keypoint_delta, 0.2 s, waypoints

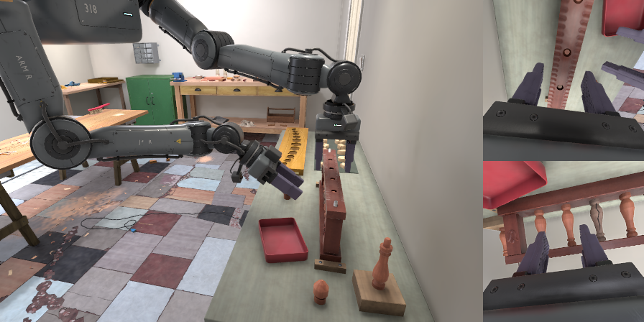R 127 328 616, 79 58 -20, 25 0 97, 48. L 217 278 633, 0 100 0, -97 0 25, 58. Base. Camera 1123, -1 38 92, 100 3 0

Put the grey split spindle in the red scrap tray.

R500499500 L502514501498499499498499499 B500500500
